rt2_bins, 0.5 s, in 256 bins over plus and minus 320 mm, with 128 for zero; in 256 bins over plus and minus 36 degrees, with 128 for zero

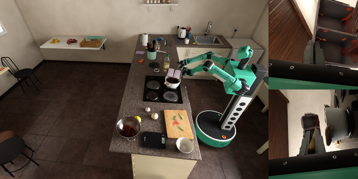R 704 -300 153, 51 85 11, 4 10 -99, 8. L 704 -24 259, 80 46 38, 11 50 -86, 2. Base. Camera 834 1633 1305, 21 -73 -65, -97 -25 -3

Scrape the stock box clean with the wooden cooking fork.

0 121 134 139 114 131 128 254 128 128 128 128 128 128 255 128 128 128
